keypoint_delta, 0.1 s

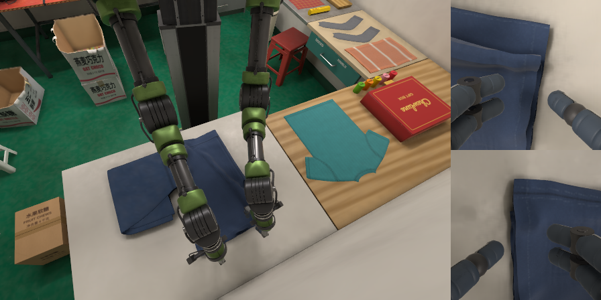R -6 810 75, -5 99 9, -57 -10 81, 38, tips 0 -28 145, 12 26 146, -12 27 147. L 148 809 161, -5 99 9, 48 11 -87, 37, tips 0 28 145, 12 -27 146, -12 -26 146. Base. Camera 865, 4 87 50, 100 -5 0

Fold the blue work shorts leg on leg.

R502514501503501496498500503t500500500i500500500m500500500 L501515499502501496498500503t500500500i500500500m500500500
